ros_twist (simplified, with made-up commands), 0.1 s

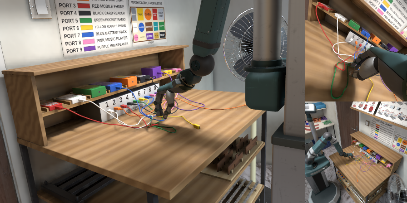R 83 561 833, -12 22 -97, 26 95 19, 12, tips 15 33 125, 24 61 126, 6 61 126. Base. Camera -647 7 1117, 75 61 -25, 61 -79 -8

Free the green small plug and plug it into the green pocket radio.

twist: {linear: {x: -0.008, y: 0.011, z: -0.006}, angular: {x: 0.18, y: -0.19, z: 0.17}}
gripper: {position: 0.012}
thumb: {thumb_x: 0.000, thumb_y: 0.000, thumb_z: 0.000}
index: {index_x: 0.000, index_y: 0.000, index_z: 0.000}
middle: {middle_x: 0.000, middle_y: 0.000, middle_z: 0.000}
cmd_vel: {linear: {x: 0.000, y: 0.000}, angular: {z: 0.00}}
